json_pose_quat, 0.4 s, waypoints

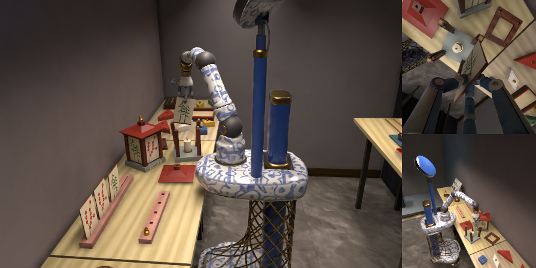R 344 -424 338, 6 1 -100, 20 -98 1, 0, tips 0 -9 145, 5 5 144, -5 5 144. Base. Camera 6 1474 920, 12 -91 -39, -99 -12 -3
{"arm": {"position": [0.344, -0.424, 0.338], "rotation": [0.000, 0.994, 0.102, 0.031], "gripper": 0.000, "thumb": [0.000, -0.009, 0.145], "index": [0.005, 0.005, 0.144], "middle": [-0.005, 0.005, 0.144]}, "base": [0.000, 0.000, 0.000]}

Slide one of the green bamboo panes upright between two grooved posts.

{"arm": {"position": [0.347, -0.424, 0.271], "gripper": 0.036, "thumb": [0.000, 0.018, 0.125], "index": [-0.027, -0.015, 0.113], "middle": [0.026, -0.015, 0.114]}}
